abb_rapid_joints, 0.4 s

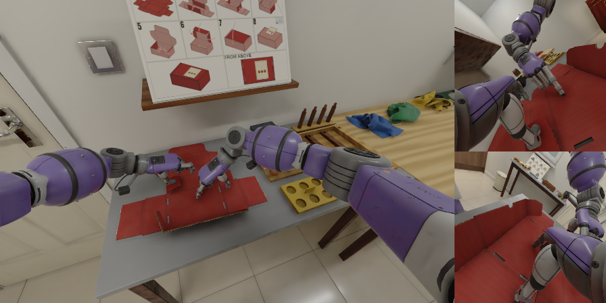R joints 86 29 -75 67 102 -64 -72, 528 -67 14, 1 0 -100, -13 99 0, 68, tips 14 -10 122, 14 102 124, 6 44 74, -10 40 66. L joints 101 24 -112 53 -5 45 68, 596 26 43, 14 -39 -91, -5 91 -40, 39, tips 15 -10 115, 15 -84 117, 6 -44 74, -10 -40 66. Torso joints 439. Base. Head -15 42. Camera 162 -22 530, 72 -19 -67, -26 -97 0
T_ROB_R: MoveAbsJ [85.7,28.7,-75.3,67.1,102.0,-64.2,-72.0], vmax, fine, tool0;
T_ROB_R: g_MoveTo 68.2;
T_ROB_R: Set_thumb [14.4,-10.2,122.4];
T_ROB_R: Set_index [14.4,102.2,124.5];
T_ROB_R: Set_middle [6.2,43.7,74.3];
T_ROB_R: Set_ring [-9.7,40.0,66.1];
T_ROB_L: MoveAbsJ [100.8,24.3,-112.1,52.7,-5.2,44.5,68.2], vmax, fine, tool0;
T_ROB_L: g_MoveTo 39.3;
T_ROB_L: Set_thumb [15.5,-9.7,115.0];
T_ROB_L: Set_index [15.0,-84.4,116.8];
T_ROB_L: Set_middle [6.1,-43.5,74.1];
T_ROB_L: Set_ring [-9.7,-40.0,66.1];
Set_torso [439.0];
Set_base [0.0,0.0,0.0];
Set_head [-15.0,41.9];

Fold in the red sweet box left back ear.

T_ROB_R: MoveAbsJ [86.0,29.1,-76.1,68.6,100.6,-64.4,-70.0], vmax, fine, tool0;
T_ROB_R: g_MoveTo 33.8;
T_ROB_R: Set_thumb [15.9,13.4,108.6];
T_ROB_R: Set_index [16.2,77.8,107.4];
T_ROB_R: Set_middle [6.3,43.9,74.3];
T_ROB_R: Set_ring [-9.6,39.9,66.4];
T_ROB_L: MoveAbsJ [118.5,26.7,-129.2,64.7,-10.0,43.2,86.1], vmax, fine, tool0;
T_ROB_L: g_MoveTo 68.8;
T_ROB_L: Set_thumb [14.8,10.9,123.2];
T_ROB_L: Set_index [14.7,-105.7,123.6];
T_ROB_L: Set_middle [6.1,-43.5,74.2];
T_ROB_L: Set_ring [-9.7,-39.9,65.4];
Set_base [0.1,0.0,0.0];
